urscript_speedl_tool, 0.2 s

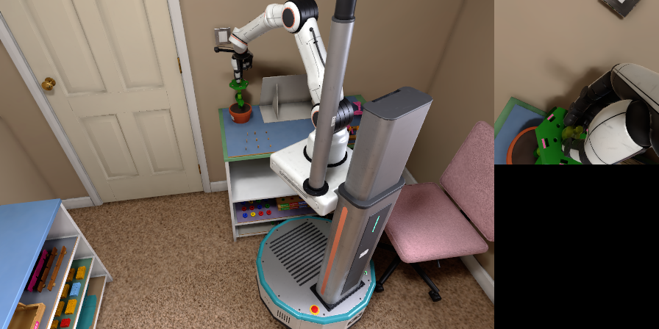R -73 748 1529, -2 100 -1, 1 1 100, 16, tips 21 48 177, 34 85 178, 9 86 178, -15 61 79, -31 60 72. Base. Camera 1766, -2 67 74, 100 4 0

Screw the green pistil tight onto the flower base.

speedl(in_tool([0.002, 0.002, 0.000, -0.01, -0.01, 1.39]), a=5)
rq_move(252)
set_thumb([0.000, 0.000, 0.000])
set_index([0.000, 0.000, 0.000])
set_middle([0.000, 0.000, 0.000])
set_ring([0.000, 0.000, 0.000])
set_little([0.000, 0.000, 0.000])
set_base([0.000, 0.000, 0.00])
